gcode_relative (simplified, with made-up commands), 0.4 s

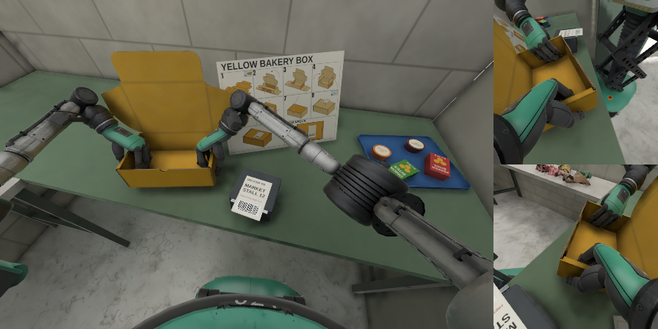R 435 134 60, -45 -5 -89, -5 100 -3, 5, tips 18 33 126, 20 52 124, 4 53 125, -12 54 121, -28 54 109. L 421 371 61, -46 3 -89, -6 100 6, 4, tips 17 -35 125, 22 -54 125, 4 -54 125, -12 -55 120, -29 -53 109. Base. Head 4 46. Camera 128 3 504, 61 5 -79, 7 -100 -1

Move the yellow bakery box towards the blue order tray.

T1 G91 G1 X0.0 Y0.0 Z0.0 A0.0 B0.0 C0.0 S0.5
T2 G91 G1 X0.0 Y0.0 Z0.0 A0.0 B0.0 C0.0 S0.0
M100 (base) -0.4 0.4 0.0
